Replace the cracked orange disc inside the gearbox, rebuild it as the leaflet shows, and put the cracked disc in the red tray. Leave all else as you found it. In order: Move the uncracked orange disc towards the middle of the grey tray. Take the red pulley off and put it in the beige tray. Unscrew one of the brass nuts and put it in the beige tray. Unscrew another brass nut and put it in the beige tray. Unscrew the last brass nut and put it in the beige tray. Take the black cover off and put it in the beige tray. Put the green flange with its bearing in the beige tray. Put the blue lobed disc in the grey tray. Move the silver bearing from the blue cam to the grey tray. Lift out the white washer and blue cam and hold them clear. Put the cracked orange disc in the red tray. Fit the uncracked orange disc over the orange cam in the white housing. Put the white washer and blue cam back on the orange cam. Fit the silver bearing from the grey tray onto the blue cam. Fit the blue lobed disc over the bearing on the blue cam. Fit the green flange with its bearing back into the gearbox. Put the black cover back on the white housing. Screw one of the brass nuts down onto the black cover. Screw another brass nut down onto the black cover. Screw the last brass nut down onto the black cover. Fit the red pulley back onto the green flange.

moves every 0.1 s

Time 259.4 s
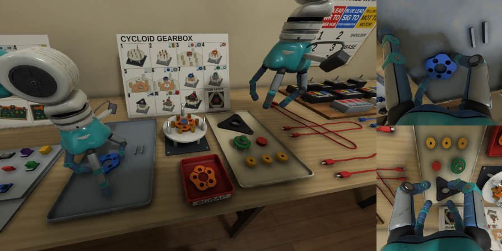C538 R552540324500600500419500558048t500469623i531500623m500531623r470500623e617469294 L446569298499600501584500554062t500537623i593500612m500462623r407500612e386499262 E490538

Lt500495500
Lt500495500
Lt500495500m500505500
Lt500495500m500500501
Lt500499500m500501500
Lt500491497i502500498m500515496r498500498
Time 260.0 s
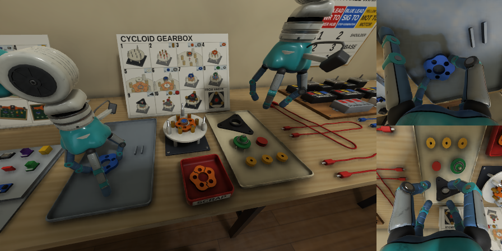C538 R552540324500600500419500558048t500469623i531500623m500531623r470500623e617469294 L446569298499600501584500554056t500532624i593500612m500462623r407500611e386499262 E490538

Lt500482493i499500500m500528490r501500500
Lt500477490i497500502m500535486r503500503
L500498499i496500503m500532487r504500503
L500494499t500476490i497500502m500533487r504500503
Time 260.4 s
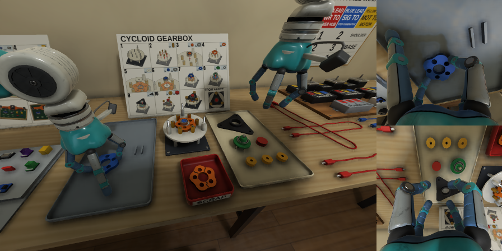C538 R552540324500600500419500558048t500469623i531500623m500531623r470500623e617469294 L446569298500600501584500554052t500530623i587500616m500465622r411500615e386499262 E490538

L500490500
L500487500t500477490r504500502
L500486499i501500499m500533486r502500501
L500485499r502500501
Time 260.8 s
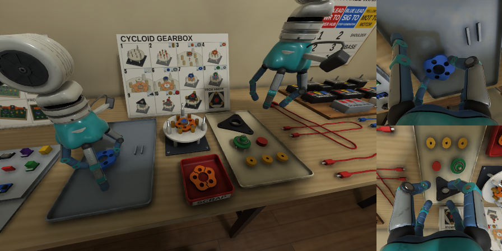C538 R552540324500600500419500558048t500469623i531500623m500531623r470500623e617469294 L447565298500600501584500554052t500530623i583500619m500465623r415500617e385496263 E490538

L500488499r505500503
hold
L500498500
hold
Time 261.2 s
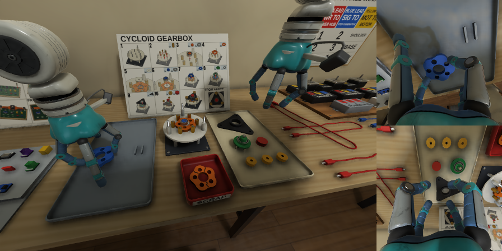C538 R552540324500600500419500558048t500469623i531500623m500531623r470500623e617469294 L446562298500600501584500554052t500530623i581500620m500465623r420500620e384495263 E490538

hold
R497503497 L504492501500501500500
R492509493 L509483503500504500500
R488514490 L514474507500507500500
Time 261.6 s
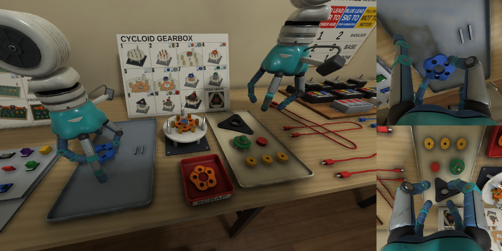C538 R551542323500600500419500559048t500469623i531500623m500531623r470500623e616470294 L448560299500600501585500553052t500530623i581500620m500465623r420500620e385493264 E490538

R484518488 L520467509500509500500
R482521487 L527466513500514500500
R482521487 L534470516500518500500
R484519489 L541478519499522501500
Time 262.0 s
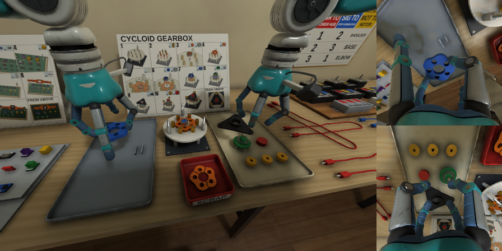C538 R543552317500600500419500559048t500469623i531500623m500531623r470500623e611477298 L460545305500600501594500533051t500530623i581500620m500465623r420500620e395487273 E490538

R487515490 L544488521500526501500
R492510493 L546494522500528500500
L546498522500528499500
R499499499 L545499521501526499500
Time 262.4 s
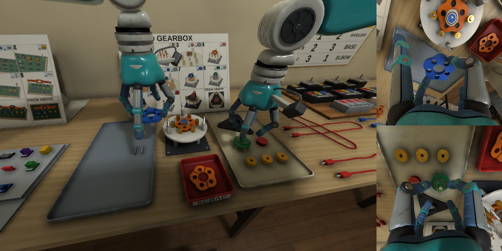C538 R539557314500600500419500559048t500469623i531500623m500531623r470500623e607481299 L480542314500600500600500493051t500530623i581500620m500465623r420500620e416484281 E490538

L542499520501525500500
L534503516501521500500
L526508512501516500500
L516514507501510500500
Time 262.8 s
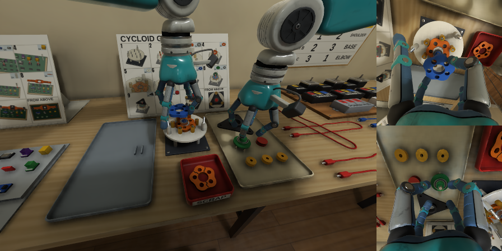C538 R539557314500600500419500558048t500469623i531500623m500531623r470500623e607481299 L495544322499600500593501462051t500530623i581500620m500465623r420500620e434484284 E490538

L508518503500505500500
L502515501
hold
hold
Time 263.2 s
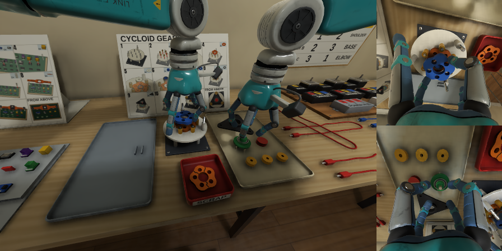C538 R539557314500600500419500558048t500469623i531500623m500531623r470500623e607481299 L497551323499600500591501458051t500530623i581500620m500465623r420500620e438487283 E490538

L500498499
hold
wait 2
L500501499
L500504499
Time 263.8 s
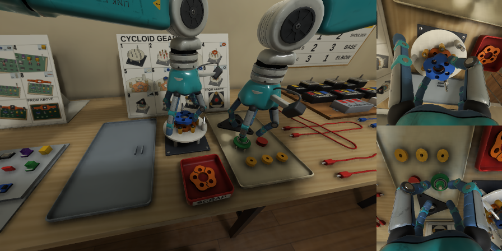C538 R539557314500600500419500558048t500469623i531500623m500531623r470500623e607481299 L497551323499600500591501458051t500530623i581500620m500465623r420500620e438487283 E490538

L500504499
L500503499
L501502499
hold
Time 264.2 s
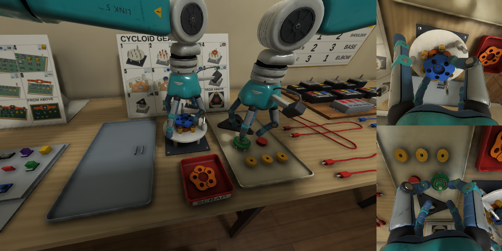C538 R539557314500600500419500558048t500469623i531500623m500531623r470500623e607481299 L497553323499600500591501458051t500530623i581500620m500465623r420500620e438488283 E490538

L500500499
hold
hold
hold
hold
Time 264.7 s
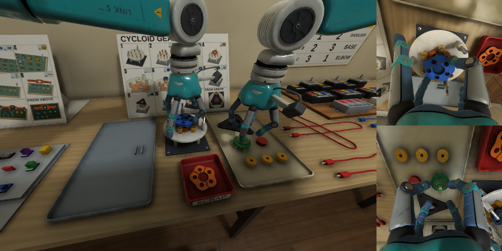C538 R539557314500600500419500558048t500469623i531500623m500531623r470500623e607481299 L497553323499600500591501458051t500530623i581500620m500465623r420500620e438488283 E490538

L500500500
hold
L500500498
hold
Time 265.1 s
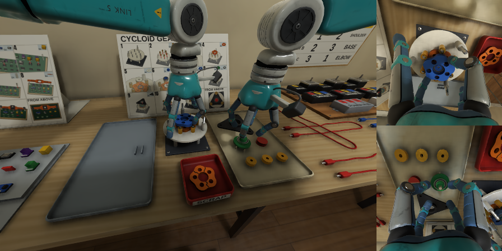C538 R539557314500600500419500558048t500469623i531500623m500531623r470500623e607481299 L497553323500600500591501458051t500529623i581500620m500465623r420500620e438488283 E490538

L501500499
L500501500
hold
L500501499
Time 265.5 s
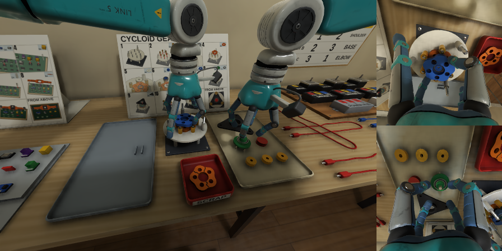C538 R539557314500600500419500558048t500469623i531500623m500531623r470500623e607481299 L497553323500600500591501458051t500529622i581500620m500465623r420500620e438488283 E490538

hold
hold
L500500499
L499499499500499500500
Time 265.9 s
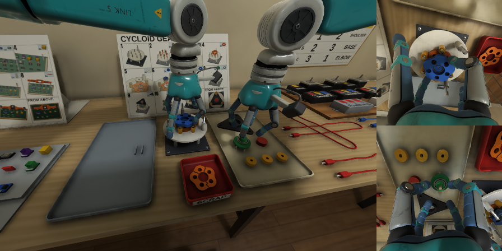C538 R539557314500600500419500558048t500469623i531500623m500531623r470500623e607481299 L497553323500600500591501458051t500529622i581500620m500465623r420500620e438488283 E490538

hold
L499500500
L500500499
hold
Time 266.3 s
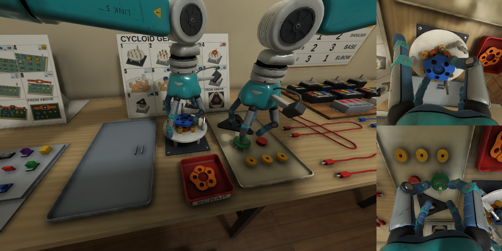C538 R539557314500600500419500558048t500469623i531500623m500531623r470500623e607481299 L497553323500600500591500459051t500529622i581500620m500465623r420500620e438488283 E490538

L500501499
L500501500
L500501499
hold
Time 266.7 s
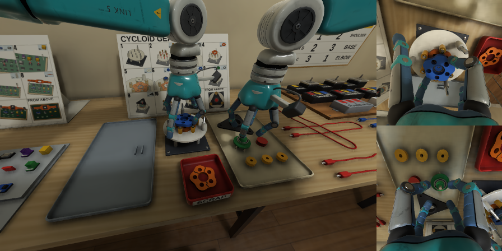C538 R539557314500600500419500558048t500469623i531500623m500531623r470500623e607481299 L497553323500600500591500459051t500529622i581500620m500465623r420500620e438488283 E490538

hold
hold
hold
L499501500
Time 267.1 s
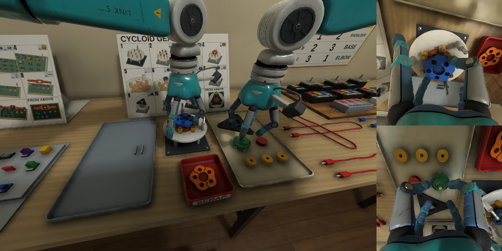C538 R539557314500600500419500558048t500469623i531500623m500531623r470500623e607481299 L497553323500600500591500459051t500529622i581500620m500465623r420500620e438488283 E490538

hold
L500502499
hold
hold
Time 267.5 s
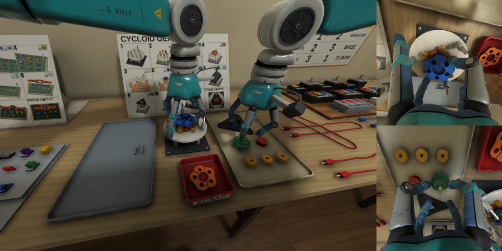C538 R539557314500600500419500558048t500469623i531500623m500531623r470500623e607481299 L497553323500600500591500459051t500529622i581500620m500465623r420500620e438488283 E490538

hold
L500500499
L499499499500501500500
Lt500479491m500534485
L500500498
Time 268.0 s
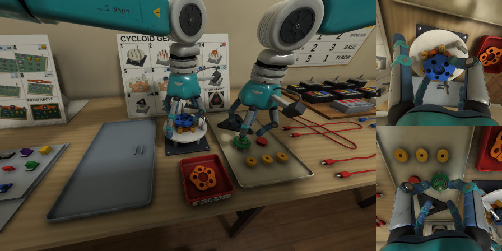C538 R539557314500600500419500558048t500469623i531500623m500531623r470500623e607481299 L497553323500600500591500458051t500529622i581500620m500465623r420500620e438488283 E490538

L500500499
L500500500
hold
L499501499
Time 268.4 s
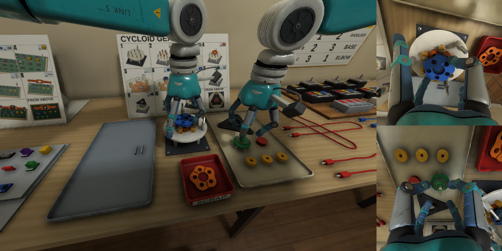C538 R539557314500600500419500558048t500469623i531500623m500531623r470500623e607481299 L497553323500600500591500458051t500529622i581500620m500465623r420500620e438488283 E490538

L500501499
hold
hold
L499501500
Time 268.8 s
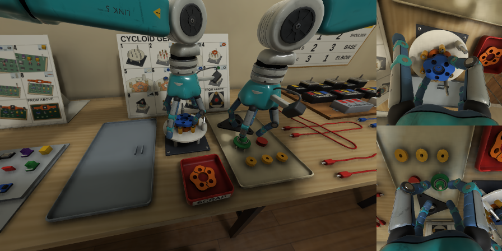C538 R539557314500600500419500558048t500469623i531500623m500531623r470500623e607481299 L497553323500600500591500458051t500529622i581500620m500465623r420500620e438488283 E490538

L499501499
L500501498
L500502499
hold
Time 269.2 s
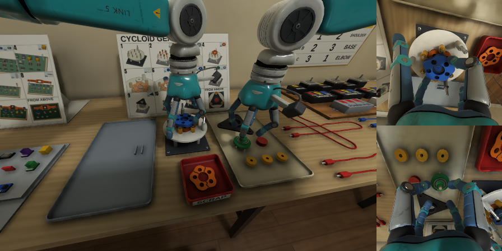C538 R539557314500600500419500558048t500469623i531500623m500531623r470500623e607481299 L497553323500600500591500458051t500529622i582500620m500465623r420500620e438488283 E490538

hold
hold
hold
L499500499
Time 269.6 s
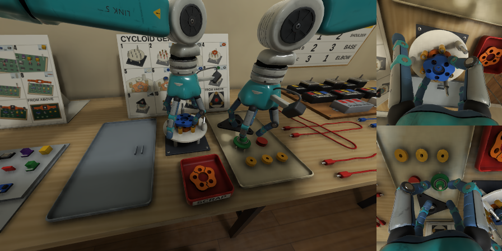C538 R539557314500600500419500558048t500469623i531500623m500531623r470500623e607481299 L497553323500600500591500458051t500529622i582500620m500465623r420500620e438488283 E490538

L499499499
L500500500
hold
L499500499
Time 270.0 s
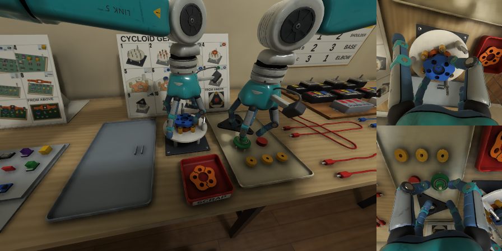C538 R539557314500600500419500558048t500469623i531500623m500531623r470500623e607481299 L497553323500600500591500458051t500529622i582500620m500465623r420500620e438488283 E490538

hold
L500501499
hold
hold
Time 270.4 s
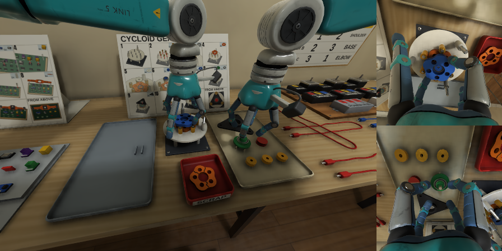C538 R539557314500600500419500558048t500469623i531500623m500531623r470500623e607481299 L497553323500600500591500458051t500529622i582500620m500465623r420500620e438488283 E490538

L499501500
L499501499
hold
L500501499
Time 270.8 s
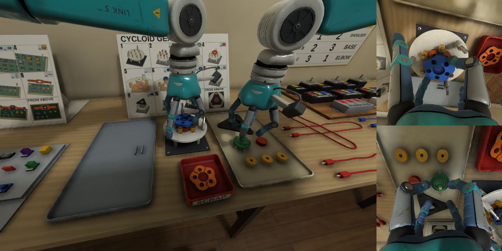C538 R539557314500600500419500558048t500469623i531500623m500531623r470500623e607481299 L497553323500600500591500458051t500529622i582500619m500465623r420500620e438488283 E490538

L500501500
L500502500
L499502499
hold
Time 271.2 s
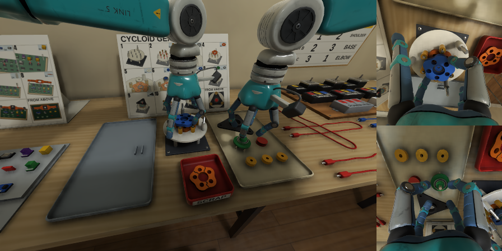C538 R539557314500600500419500558048t500469623i531500623m500531623r470500623e607481299 L497553323500600500591500458051t500529622i582500619m500465623r420500620e438488283 E490538

hold
hold
L499500499
L499499499
